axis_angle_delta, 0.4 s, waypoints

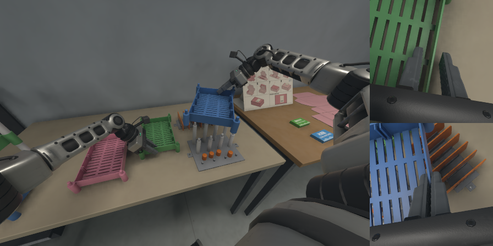R 518 -472 236, 48 47 -74, 71 -71 0, 3. L 508 -113 36, -15 -55 -82, -96 27 0, 24. Base. Head -30 37. Camera 115 -44 471, 69 -40 -61, -50 -86 0

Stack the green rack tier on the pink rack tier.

right position: 0.0 0.0 0.1; rotation: 0.88 0.47 -0.02 0.5; gripper: 0.0
left position: 0.0 0.0 0.5; rotation: 0.65 0.56 0.51 0.1; gripper: 0.0
base: 0.0 0.0 0.0
